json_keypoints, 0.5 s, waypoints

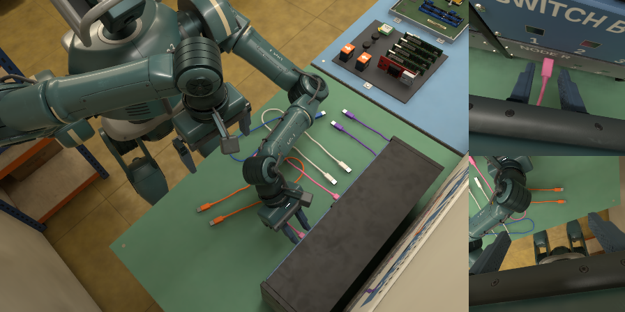R 416 -10 1230, 0 0 -100, 0 -100 0, 110. L 566 76 924, 58 8 -81, 14 -99 0, 34. Base. Camera 737 -155 1807, -43 23 -87, 60 79 -9
{"right": {"points": [416.1, -10.3, 1350.0, 416.1, 54.8, 1230.1, 416.2, -75.2, 1230.0]}, "left": {"points": [496.4, 66.4, 1020.9, 570.0, 49.6, 923.7, 562.3, 102.8, 923.6]}, "base": [0.0, 0.0, 0.000]}

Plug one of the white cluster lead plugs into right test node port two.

{"right": {"points": [415.9, -10.3, 1350.1, 416.0, 54.8, 1230.2, 416.0, -75.2, 1230.0]}, "left": {"points": [434.2, 105.8, 1057.2, 507.1, 88.1, 959.7, 500.4, 141.5, 959.8]}, "base": [0.2, 0.0, 0.000]}
